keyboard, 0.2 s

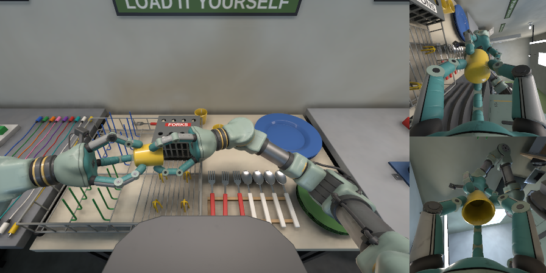R -116 329 260, -93 -8 -37, 38 -25 -89, 49, tips 0 -31 146, 28 16 146, -29 17 146. L -154 321 245, 93 16 34, 4 -93 35, 43, tips 0 29 146, 27 -16 146, -25 -14 146. Base. Head 0 46. Camera 1320, 0 72 70, 100 0 0

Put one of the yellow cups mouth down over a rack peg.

R> z3 thumb 0 -15 4 index 18 10 6 middle -18 12 6 L> x16 thumb 0 -2 -1 index -3 2 -2 middle 3 2 -2
